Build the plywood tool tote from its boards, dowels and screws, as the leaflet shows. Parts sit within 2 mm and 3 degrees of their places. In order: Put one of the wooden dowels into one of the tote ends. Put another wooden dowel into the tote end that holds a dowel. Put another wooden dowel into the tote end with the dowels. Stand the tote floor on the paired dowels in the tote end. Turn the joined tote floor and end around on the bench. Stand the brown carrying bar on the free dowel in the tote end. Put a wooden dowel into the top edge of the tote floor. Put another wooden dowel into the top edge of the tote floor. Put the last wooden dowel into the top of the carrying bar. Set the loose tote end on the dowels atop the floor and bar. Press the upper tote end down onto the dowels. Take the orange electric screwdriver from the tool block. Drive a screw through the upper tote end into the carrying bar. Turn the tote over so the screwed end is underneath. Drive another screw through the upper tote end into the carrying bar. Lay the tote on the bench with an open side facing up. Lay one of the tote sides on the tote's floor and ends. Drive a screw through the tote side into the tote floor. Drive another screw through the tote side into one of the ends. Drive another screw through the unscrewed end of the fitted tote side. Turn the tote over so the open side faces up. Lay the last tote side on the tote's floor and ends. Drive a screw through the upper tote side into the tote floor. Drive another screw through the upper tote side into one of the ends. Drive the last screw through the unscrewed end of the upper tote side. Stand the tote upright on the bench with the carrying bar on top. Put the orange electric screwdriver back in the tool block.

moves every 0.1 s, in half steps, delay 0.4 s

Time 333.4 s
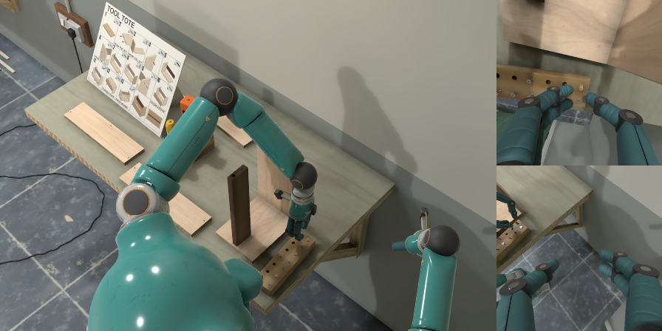C549 R597849484495585552600500508060t500461646i512538647m488538647e573817386 L529885524500600500556500583017t500518645i512483647m488483646e478777546

hold
L500502500
L500504502
L500508502
L502512502
L502518502
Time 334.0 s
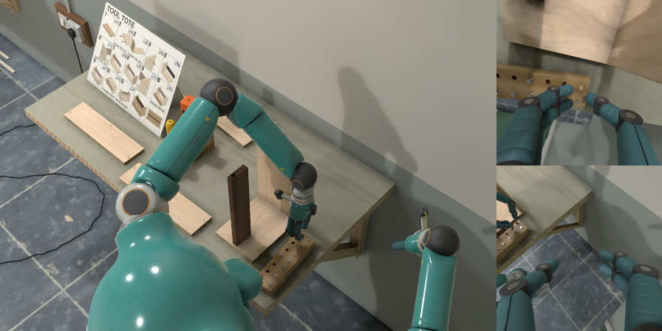C549 R597849484495585552600501508060t500461646i512538647m488538647e573817386 L529885524500600500556500583017t500518645i512483647m488483646e478777546

L502520502
L500518500
L500516500
L500510500
